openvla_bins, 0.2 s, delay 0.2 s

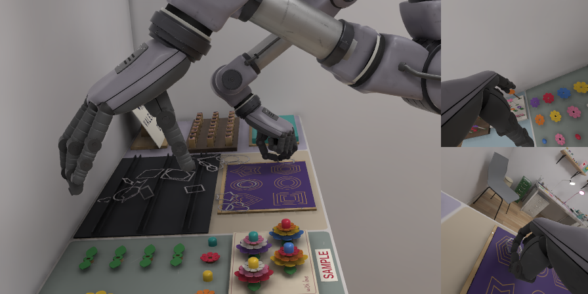R 134 35 1473, 7 95 30, 97 0 -23, 0, tips 15 39 108, 21 52 110, 5 44 64, -12 42 57, -28 39 52. L -94 23 678, 7 95 30, 97 -13 19, 96, tips 15 12 123, 26 -105 124, 5 -106 125, -16 -106 122, -40 -102 103. Base. Camera 500, -7 -95 -30

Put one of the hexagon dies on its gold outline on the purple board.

129 133 130 128 128 128 1 128 128 128 128 128 128 128 128 128 128 128 128 128 128 128 128 128 128 128 128 128 255 128 128 128 128 128 128 128 128 128 128 128 128 128 128 128 128 128 128
